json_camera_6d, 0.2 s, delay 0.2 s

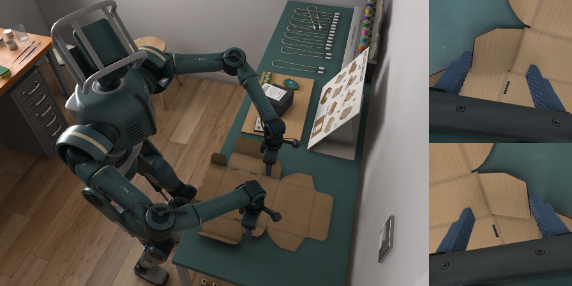R 134 285 1300, 6 64 76, -35 73 -59, 73. L 223 89 1468, 4 68 73, -33 70 -63, 73. Base. Camera 1220, -5 -66 -75
{"right": {"position": [0.134, 0.285, 1.300], "rotation": [0.935, 0.230, -0.270, -0.349, 0.732, -0.585], "gripper": 0.073}, "left": {"position": [0.223, 0.089, 1.468], "rotation": [0.944, 0.212, -0.253, -0.327, 0.703, -0.632], "gripper": 0.073}, "base": [0.000, 0.000, 0.000]}

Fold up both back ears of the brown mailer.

{"right": {"position": [0.144, 0.246, 1.307], "rotation": [0.938, 0.224, -0.264, -0.338, 0.760, -0.556], "gripper": 0.063}, "left": {"position": [0.210, 0.100, 1.432], "rotation": [0.944, 0.210, -0.255, -0.329, 0.675, -0.661], "gripper": 0.062}, "base": [0.000, 0.000, 0.000]}
